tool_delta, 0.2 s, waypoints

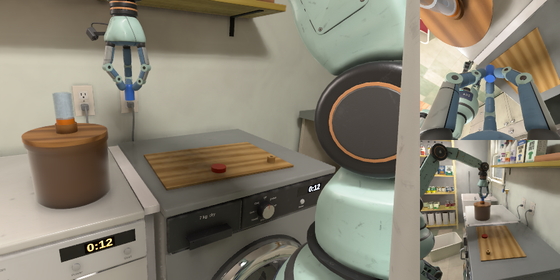R -196 60 658, 0 100 0, 70 0 71, 18, tips 0 -17 146, 15 8 146, -15 9 146. Base. Camera 328, 1 28 96, 100 -2 0

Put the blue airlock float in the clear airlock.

R520457478501500500485t500506498i492496496m509495496 B500500500
